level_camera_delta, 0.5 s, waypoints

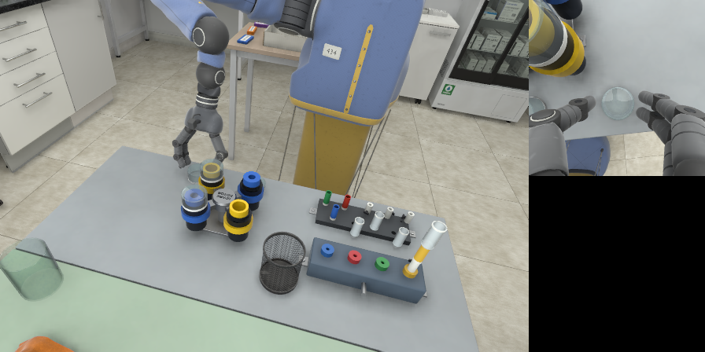R -143 609 757, -12 95 -28, -93 -1 38, 69, tips 0 -46 176, 15 45 178, -15 45 178. Base. Camera 1549, 6 64 76, 100 -9 0

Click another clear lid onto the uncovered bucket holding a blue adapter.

R500520501500500500484t500508500i500491500m500491500 B500500501
